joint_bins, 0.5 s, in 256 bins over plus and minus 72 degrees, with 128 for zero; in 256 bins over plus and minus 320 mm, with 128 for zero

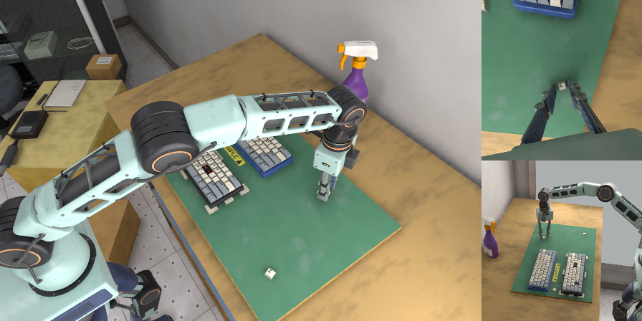R joints 25 56 19 55 -16 71 -122, 658 -182 1010, 0 1 -100, 92 38 1, 30. Torso joints 420. Base. Camera 243 -511 1754, 30 56 -77, 83 -55 -8

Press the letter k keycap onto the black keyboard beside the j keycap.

128 128 128 128 128 128 128 55 128 128 128 128
